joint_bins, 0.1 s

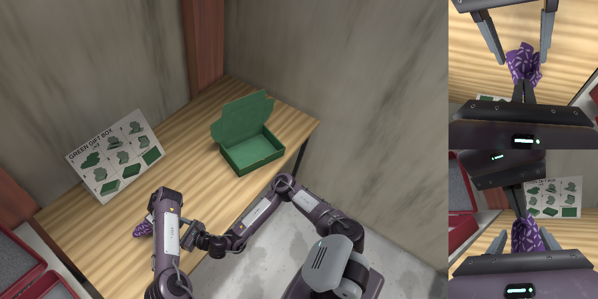R joints 70 24 -108 101 44 -63 62, 609 32 982, 96 19 -19, 19 -98 0, 69. L joints 113 6 -121 61 -62 23 -30, 660 43 1007, 26 -8 -96, 1 100 -8, 3. Torso joints 707. Base. Camera 144 302 2073, 39 -50 -77, -77 -63 1

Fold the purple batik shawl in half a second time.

125 126 133 121 122 132 131 161 128 128 128 128 128 128 128 2 128 128 128 128
